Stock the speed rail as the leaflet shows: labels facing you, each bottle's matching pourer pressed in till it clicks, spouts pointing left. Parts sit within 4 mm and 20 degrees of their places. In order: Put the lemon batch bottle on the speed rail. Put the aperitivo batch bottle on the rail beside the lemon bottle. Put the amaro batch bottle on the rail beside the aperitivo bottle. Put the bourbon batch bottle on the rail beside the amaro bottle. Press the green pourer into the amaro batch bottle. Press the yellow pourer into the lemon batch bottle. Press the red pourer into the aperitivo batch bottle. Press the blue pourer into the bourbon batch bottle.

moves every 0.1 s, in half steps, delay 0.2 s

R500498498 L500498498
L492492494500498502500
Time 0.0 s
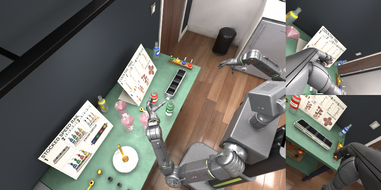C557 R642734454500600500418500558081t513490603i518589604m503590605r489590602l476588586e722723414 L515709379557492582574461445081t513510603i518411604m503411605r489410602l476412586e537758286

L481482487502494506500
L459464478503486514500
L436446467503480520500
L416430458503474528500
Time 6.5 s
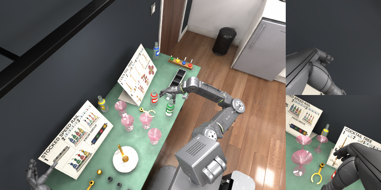C557 R526732394469590469414487549081t513490603i518589604m503590605r489590602l476588586e624725378 L395679288509511599600500491081t513510603i518411604m503410605r489410602l476412586e451735215

R358462541415532552500e427468560
R383470560424538542500e433462551
R410478573436542533500e446462539
R436486575451540523500
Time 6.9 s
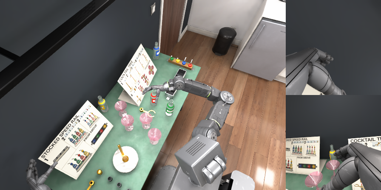C557 R499724396440552439425488565081t513490603i518589604m503590605r489590602l476588586e612721388 L395679288509511599600500491081t513510603i518411604m503410605r489410602l476412586e451735215

R461492564465534518500
R478494543479522511500
R491496524
R498498508496506502500
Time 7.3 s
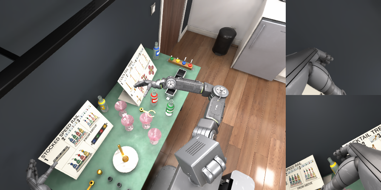C557 R488722408423527442440499580081t513490603i518589604m503590605r489590602l476588586e607716392 L395679288509511599600500491081t513510603i518411604m503410605r489410602l476412586e451735215

hold
R502498498
hold
hold
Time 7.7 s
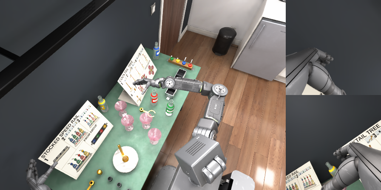C557 R487721410420524444443500582081t513490603i518589604m503590605r489590602l476588586e607715392 L395679288509511599600500491081t513510603i518411604m503410605r489410602l476412586e451735215

R508504492502502500500
R517512489502504498500
R527528479504510494500
R536544472505516490500
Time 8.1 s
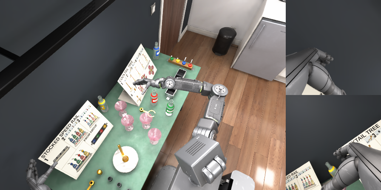C557 R488722409420525445444500583081t513490603i518589604m503590605r489590602l476588586e608716392 L395679288509511599600500491081t513510603i518411604m503410605r489410602l476412586e451735215

R528554467507524488500e531536476
R512558467509528486500e515552481
R490556469509532486500
R465554472509538486500
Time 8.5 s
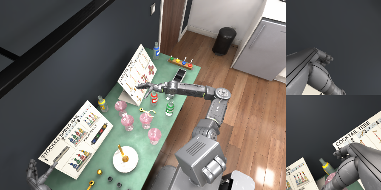C557 R492731405417531455453501588081t513490603i518589604m503590605r489590602l476588586e613722388 L395679288509511599600500491081t513510603i518411604m503410605r489410602l476412586e451735215

R445546479509542484500e429558520
R431534486509544482500e399574523
R420520492509542478500
R414504497507538474500
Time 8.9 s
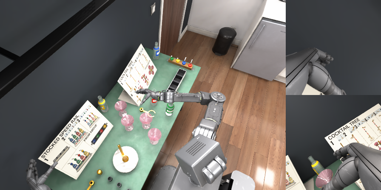C557 R485740402412541475473501596081t513490603i518589604m503590605r489590602l476588586e604733389 L395679288509511599600500491081t513510603i518411604m503410605r489410602l476412586e451735215

R408492503506534470500
R407482511504530470500
R407480515504526470500
R407488517501522472500e352484502
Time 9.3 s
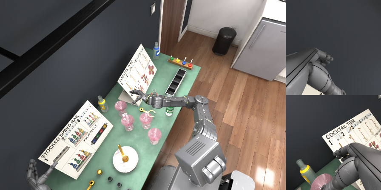C557 R471741404416554494493500600081t513490603i518589604m503590605r489590602l476588586e579745391 L395679288509511599600500491081t513510603i518411604m503410605r489410602l476412586e451735215

R411498519501518476500e377450512
R415512522501514480500e397448509
R419524524501512484500e408466495
R421536520501508488500
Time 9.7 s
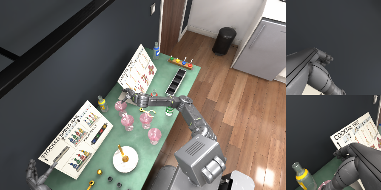C557 R456741408425566503504500600081t513490603i518589604m503590605r489590602l476588586e558741392 L395679288509511599600500491081t513510603i518411604m503410605r489410602l476412586e451735214

R423544518501506490500
R427552514500504494500
R429558512498504496500
R431560512498504498500
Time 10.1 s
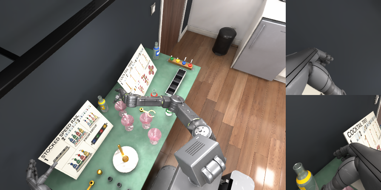C557 R443747411429571506508499600081t513490603i518589604m503590605r489590602l476588586e545740389 L395679288509511599600500491081t513510603i518411604m503410605r489410602l476412586e451735214

R433562511
R439560509500502500500
R448556507
R460546506500500500500
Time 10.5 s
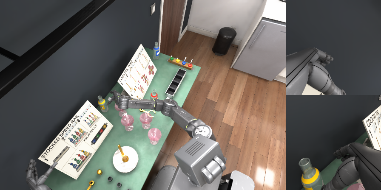C557 R431757413431572507510500600081t513490603i518589604m503590605r489590602l476588586e534741382 L395679288509511599600500491081t513510603i518411604m503410605r489410602l476412586e451735214

R472536505
hold
R496510502
hold
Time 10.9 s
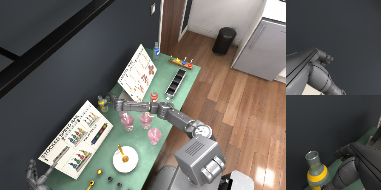C557 R425763413431572507509500600081t513490603i518589604m503590605r489590602l476588586e529741378 L395679288509511599600500491081t513510603i518411604m503410605r489410602l476412586e451735214

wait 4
R504498500
hold
hold
hold
R494508500t500505501i500495501m500495500r500495500l500497502
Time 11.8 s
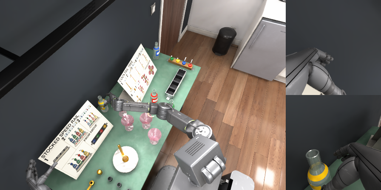C557 R425764414431572507510500600081t513490603i518589604m503590605r489590602l476588586e529741378 L395679288509511599600500491081t513510603i518411604m503410605r489410602l476412586e451735214

R482520501
R468536502i500495501m500495500r500495500l500497502
R458546502t500506500i500495500m500495500r500495500l500496502
R460546502t500506500i500495500m500495500r500495500l500496502
R468536500i500496500m500495500r500495500
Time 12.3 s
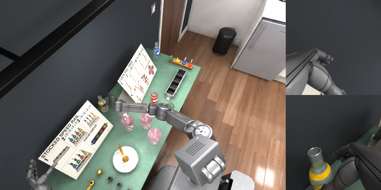C557 R422767414431572507510500600077t513495604i518584605m503585605r490585602l476585588e524741374 L395679288509511599600500491081t513510603i518411604m503410605r489410602l476412586e451735214

R482522501t500505500i500496500m500495500r500495500l500497501
R492510500t500506500i500495500m500495500r500495500l500497501
R500502500t500506500m500495500r500495500
Rt500506500i500496500m500495500r500495500l500495502
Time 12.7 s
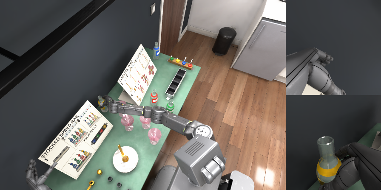C557 R416773414431572507509500600064t513501604i518578605m503578605r490578602l477580590e518739369 L394679288509511599600500491081t513510603i518411604m503410605r489410602l476412586e451735214

Rt500505500i500495500m500495500r500495500l500490502
Rt499500500m500495500r500495500
Rt500499500i500499500m500495500r500495500
Rt500508500i500497500m500499500
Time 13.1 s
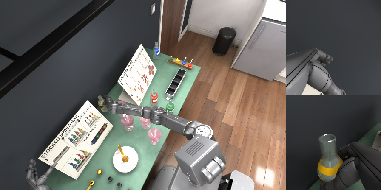C557 R416774414431572507510500600054t513506604i518572605m503573605r490572602l477572592e518739369 L395679288509511599600500491081t513510603i518411604m503410605r489410602l476412586e451735214

Rt501518499i500494500m500498500
Rt501525497i500490499m500497499
Rm500495499r500497500
Ri499488499m500492499l500499500
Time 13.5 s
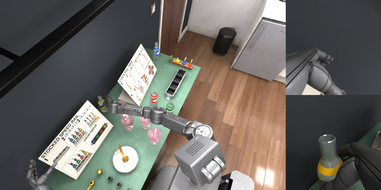C557 R416774414431572507510500600052t513508605i518572605m503572605r490569602l477569592e518739369 L395679288509511599600500491081t513510603i518411604m503410605r489410602l476412586e451735214

hold
hold
Rr500496499
hold
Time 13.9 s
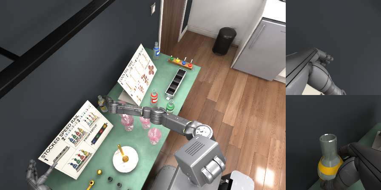C557 R416774414431572507510500600051t513508605i517571605m503572605r489569602l477568592e518739369 L395679288509511599600500491081t513510603i518411604m503410605r489410602l476412586e451735214

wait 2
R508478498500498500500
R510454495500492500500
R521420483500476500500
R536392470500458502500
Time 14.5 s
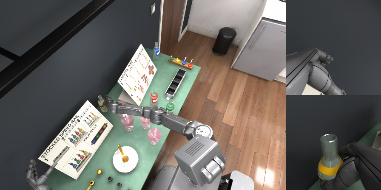C557 R416773414431572507509500600051t513508605i517571605m503572605r489568602l477568592e518739369 L394679288509511599600500491081t513510603i518411604m503410605r489410602l476412586e451735214

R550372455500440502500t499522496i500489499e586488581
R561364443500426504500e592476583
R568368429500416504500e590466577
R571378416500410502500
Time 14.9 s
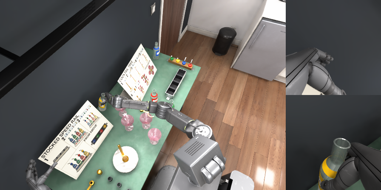C557 R422754408431572488482500598050t512509604i518570605m503572605r489568602l477568592e531738382 L395679288509511599600500491081t513510603i518411604m503410605r489410602l476412586e451735214

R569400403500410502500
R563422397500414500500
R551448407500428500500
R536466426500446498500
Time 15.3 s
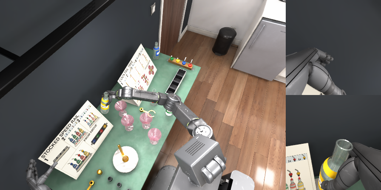C557 R433737393444571458439499579050t512509604i518570605m503572605r489569602l477568592e543733391 L395679288509511599600500491081t513510603i518411604m503410605r489410602l476412586e451735214

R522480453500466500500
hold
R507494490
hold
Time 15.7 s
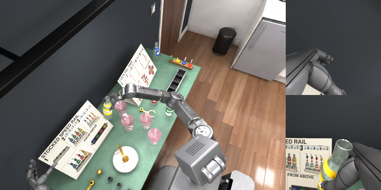C557 R437733383456572446422499563050t512509604i518570605m503572605r489569602l477568592e545732392 L395679288509511599600500491081t513510603i518411604m503410605r489410602l476412586e451735214

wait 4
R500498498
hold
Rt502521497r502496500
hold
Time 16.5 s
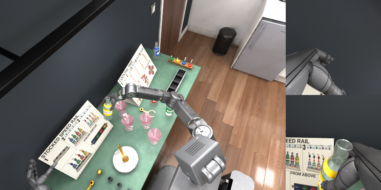C557 R437733382457572445421500562050t512509604i518570605m503572605r489569602l477568592e545732392 L395679288509511599600500491081t513510603i518411604m503410605r489410602l476412586e451735214

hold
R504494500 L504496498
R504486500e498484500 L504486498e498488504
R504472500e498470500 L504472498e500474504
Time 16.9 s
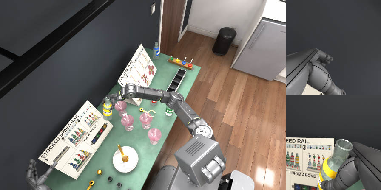C557 R437733382457572445421500562050t513509604i518570605m503572605r490569602l477568592e545732392 L395679288509511599600500491081t513510603i518411604m503410605r489410602l476412586e451735214

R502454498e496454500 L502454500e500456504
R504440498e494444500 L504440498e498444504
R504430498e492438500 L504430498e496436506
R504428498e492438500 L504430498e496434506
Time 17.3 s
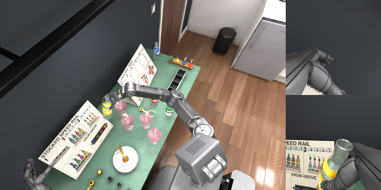C557 R437728383457572445421499562050t513509604i518570605m503572605r490569602l477568592e545726392 L395673288509511599600500491081t513510603i518411604m503410605r489410602l476412586e451729215

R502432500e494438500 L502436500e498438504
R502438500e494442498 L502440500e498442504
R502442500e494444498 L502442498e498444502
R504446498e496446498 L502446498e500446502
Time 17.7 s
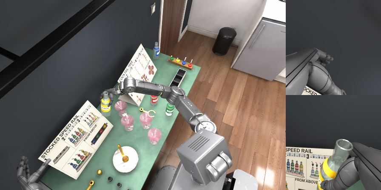C557 R437717383457572446421499562050t513509604i518570605m503572605r490569602l477568592e545716392 L395662288509511599600500491081t513510603i518411604m503410605r489410602l476412586e450719215

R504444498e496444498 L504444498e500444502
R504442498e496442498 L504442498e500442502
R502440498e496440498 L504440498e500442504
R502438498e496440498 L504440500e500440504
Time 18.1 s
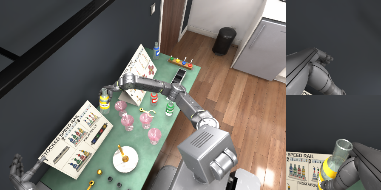C557 R437708383457572445421500562050t513509604i518570605m503572605r490569602l477568592e545707392 L395653288509511599600500491081t513510603i518411604m503410605r489410602l476412586e450710215

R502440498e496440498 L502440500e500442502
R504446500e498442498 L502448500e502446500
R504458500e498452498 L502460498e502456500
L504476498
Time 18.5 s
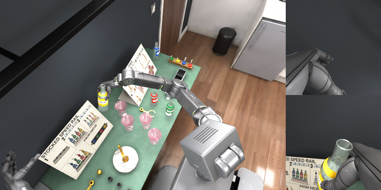C557 R437699382457572445421500562050t513509604i518570605m503572605r490569602l477568592e545698392 L395644288509511599600500491081t513510603i518411604m503410605r489410602l476412586e450701215

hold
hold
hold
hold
